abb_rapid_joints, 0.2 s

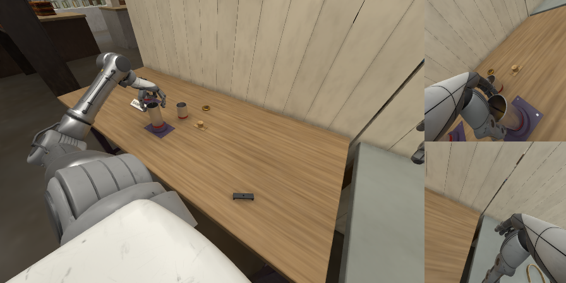R joints 105 51 -67 105 -101 94 -100, 558 -39 332, 0 0 -100, 100 -8 0, 104, tips 9 -10 133, 25 112 135, 7 113 135, -11 113 131. L joints -26 63 54 101 84 -87 -20, 329 743 129, -4 -1 -100, -99 9 4, 69, tips 12 -8 134, 26 -93 136, 7 -93 135, -11 -44 71. Torso joints 643. Base. Camera 108 64 545, 47 54 -70, 75 -66 0
T_ROB_R: MoveAbsJ [105.4,50.5,-66.6,104.6,-101.4,94.2,-99.9], vmax, fine, tool0;
T_ROB_R: g_MoveTo 103.7;
T_ROB_R: Set_thumb [8.8,-10.0,133.1];
T_ROB_R: Set_index [24.9,112.2,134.9];
T_ROB_R: Set_middle [6.5,112.7,135.3];
T_ROB_R: Set_ring [-11.4,113.1,131.3];
T_ROB_L: MoveAbsJ [-25.6,63.5,53.8,101.4,84.4,-86.9,-19.9], vmax, fine, tool0;
T_ROB_L: g_MoveTo 69.5;
T_ROB_L: Set_thumb [11.6,-7.7,133.6];
T_ROB_L: Set_index [25.6,-93.4,135.5];
T_ROB_L: Set_middle [6.8,-93.4,135.3];
T_ROB_L: Set_ring [-10.8,-43.8,70.7];
Set_torso [642.9];
Set_base [0.0,0.0,0.0];

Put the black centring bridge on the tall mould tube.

T_ROB_L: MoveAbsJ [-24.3,64.3,52.0,100.7,84.0,-86.1,-19.4], vmax, fine, tool0;
T_ROB_L: g_MoveTo 70.0;
T_ROB_L: Set_thumb [11.5,-7.9,133.6];
T_ROB_L: Set_index [25.5,-93.6,135.5];
T_ROB_L: Set_middle [6.8,-93.4,135.4];
T_ROB_L: Set_ring [-10.8,-44.1,70.3];
Set_base [-10.1,0.0,0.0];
